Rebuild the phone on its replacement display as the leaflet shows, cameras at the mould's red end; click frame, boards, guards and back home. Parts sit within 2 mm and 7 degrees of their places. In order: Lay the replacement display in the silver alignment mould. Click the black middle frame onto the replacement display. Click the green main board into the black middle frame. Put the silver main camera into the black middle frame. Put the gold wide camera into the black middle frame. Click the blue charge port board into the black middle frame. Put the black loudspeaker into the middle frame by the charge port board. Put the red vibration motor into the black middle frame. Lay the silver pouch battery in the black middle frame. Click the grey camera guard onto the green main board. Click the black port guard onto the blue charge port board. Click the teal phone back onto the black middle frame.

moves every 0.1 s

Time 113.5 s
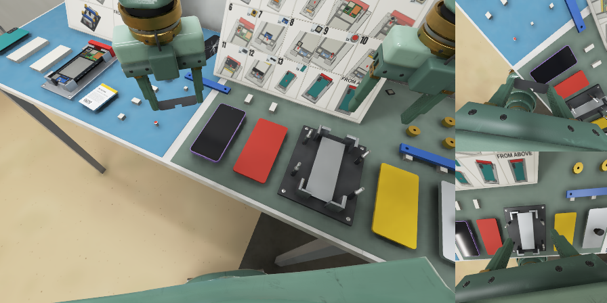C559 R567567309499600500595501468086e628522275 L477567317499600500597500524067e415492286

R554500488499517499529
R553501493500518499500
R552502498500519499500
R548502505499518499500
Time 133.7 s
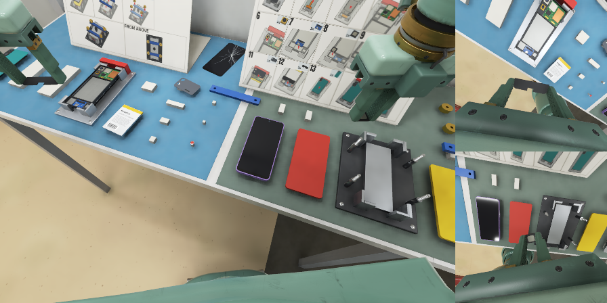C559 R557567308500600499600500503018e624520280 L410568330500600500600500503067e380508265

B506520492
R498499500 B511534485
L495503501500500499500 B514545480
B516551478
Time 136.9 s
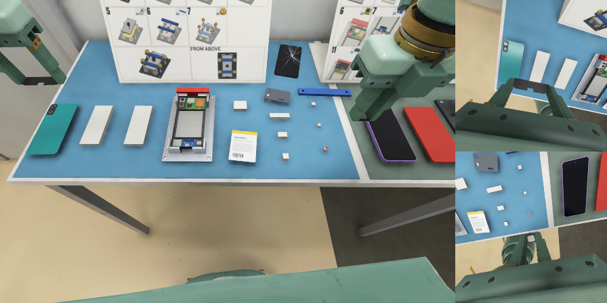C559 R557568308500600499600500503018e623520280 L410567331499600500600501503067e379509265

hold
hold
hold
hold
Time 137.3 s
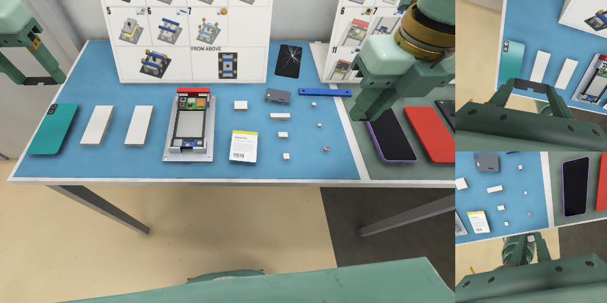C559 R557567308500600499600500503018e624520280 L410567331500600500600500503067e379509265

hold
R485503500
R469507502
R457510503
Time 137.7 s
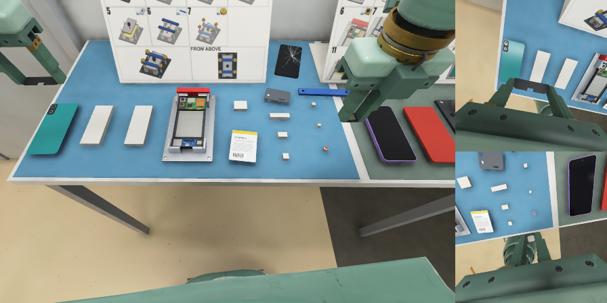C559 R551569308501600499600499503018e619520286 L410567331499600500600501503067e379509265

R451511504
R449512503
R448512503500501501500
R448512503
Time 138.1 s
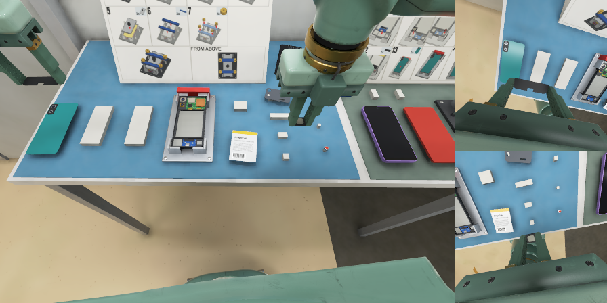C559 R530574310501600498600499503018e601521301 L410567331499600500600501503067e379508265

R449512504
R449512503
R449512503
R448512504
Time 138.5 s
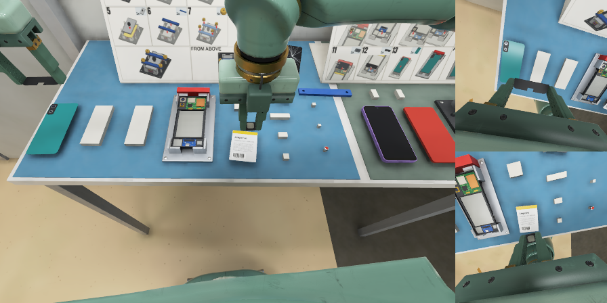C559 R508579311501600498600499503018e580523311 L410567331499600500600501503067e379508265

R448512504501501501500
R448512503
R449512504
R450513504e451512499
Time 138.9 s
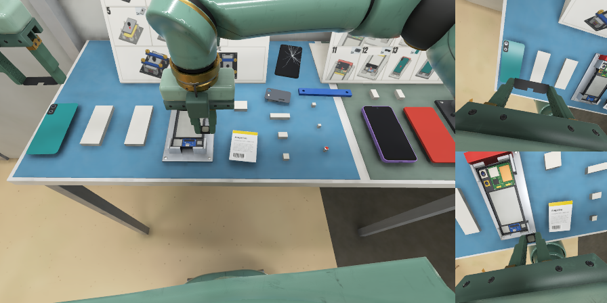C559 R486585313501600498600499502018e558526313 L410567331499600500600501503067e379508265

R454515503e454514496
R467519502
R483522501
R494515501
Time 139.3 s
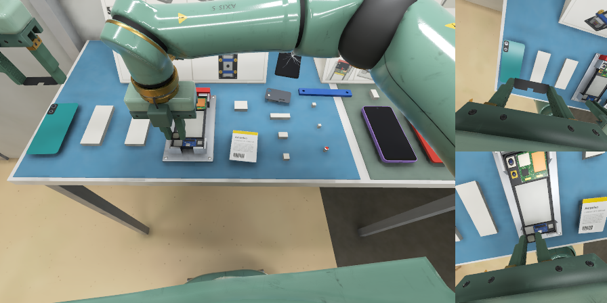C559 R472593314500600498600500502018e544532312 L410568331500600500600500503067e379509265

hold
R500500500
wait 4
R501500499
hold
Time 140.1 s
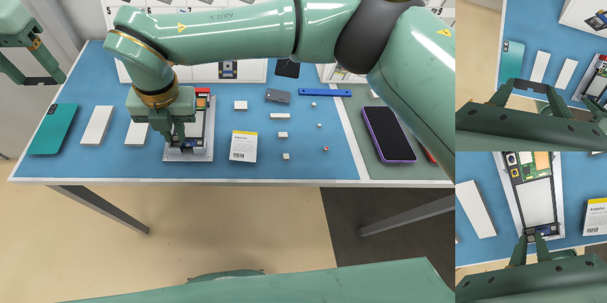C559 R471594314500600499600500502018e544533312 L410568331500600500600500503067e379509265

R501499500
R501499500
hold
R500502500
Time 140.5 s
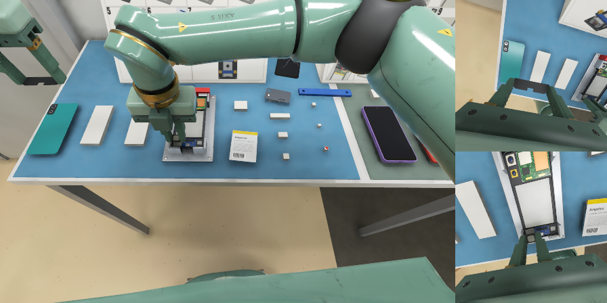C559 R472594314500600499600500502018e544533312 L410568331500600500600500503067e379509265

R500507501500501500500
R500508501
R500505500
R500501500501500500514
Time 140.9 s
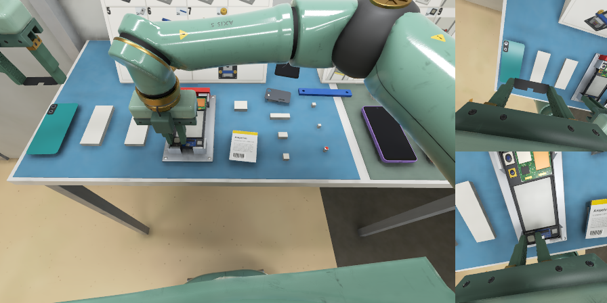C559 R471597314500600499600500501018e544535312 L410568331500600500600500503067e379509265

R500499500501500500506
hold
hold
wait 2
R500498499
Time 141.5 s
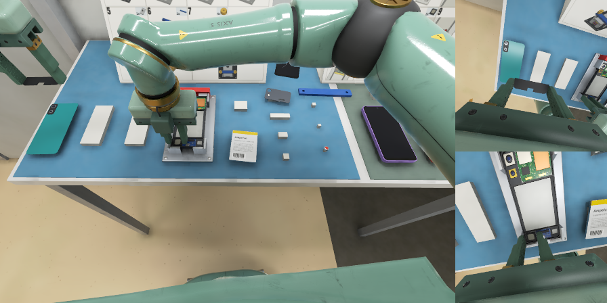C559 R471597315500600499600500501024e544535312 L410568331500600500600500503067e379509265

R501497500
R501498499
R502499499
hold
